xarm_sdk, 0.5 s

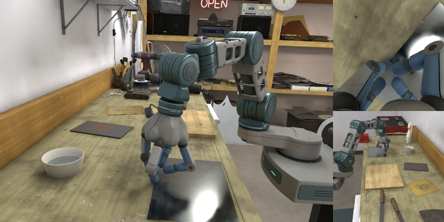R 560 323 19, 15 9 -98, -97 21 -13, 4, tips 0 -2 159, 21 0 124, 0 21 125, -21 0 124. Camera 528 844 337, 3 -96 -28, -100 -4 4
arm.set_servo_cartesian([560.0, 323.3, 18.9, -172.6, 7.1, -101.5])
arm.set_gripper_position(21)
arm.move_thumb(0.0, -2.3, 158.5)
arm.move_index(20.7, 0.0, 124.4)
arm.move_middle(0.0, 20.6, 124.8)
arm.move_ring(-20.7, 0.0, 124.4)

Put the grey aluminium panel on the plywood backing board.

arm.set_servo_cartesian([484.7, 327.4, 15.5, -176.6, 3.4, -97.2])
arm.set_gripper_position(1)
arm.move_thumb(0.0, 1.8, 157.1)
arm.move_index(20.8, 0.0, 124.9)
arm.move_middle(0.0, 20.5, 124.8)
arm.move_ring(-20.8, 0.0, 124.9)
